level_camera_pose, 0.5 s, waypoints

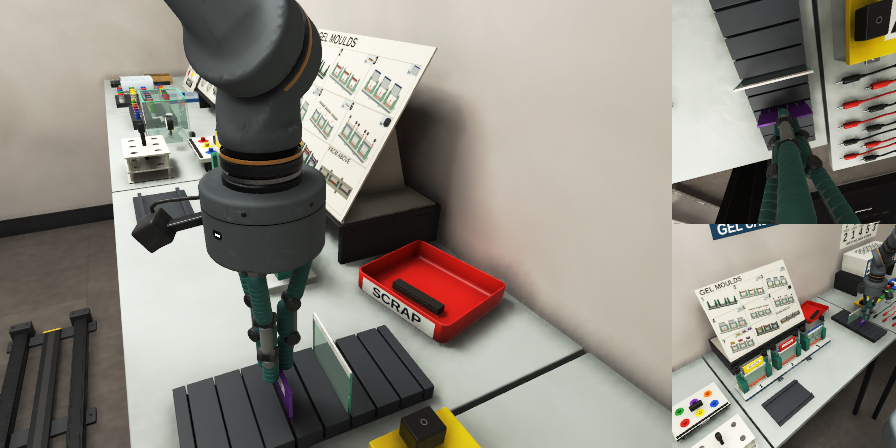R -55 324 312, 0 100 0, 81 0 -59, 8. Base. Camera 399, 1 47 88, 100 -2 0
R486581328500600500581500441008 B500500500

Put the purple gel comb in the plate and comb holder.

R486582328500600500581500441000
